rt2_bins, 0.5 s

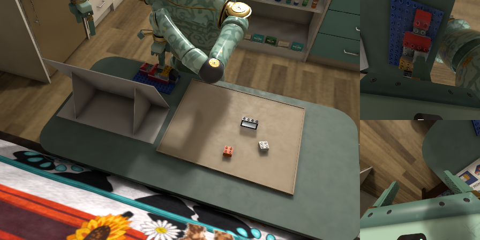R 455 -332 183, 0 0 -100, 35 94 0, 110. L 385 9 79, 0 0 -100, -99 -15 0, 0. Base. Camera 1272 590 957, -56 -31 -77, -50 87 2

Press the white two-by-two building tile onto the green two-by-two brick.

0 128 128 128 128 128 128 0 128 128 115 128 128 128 255 128 128 128
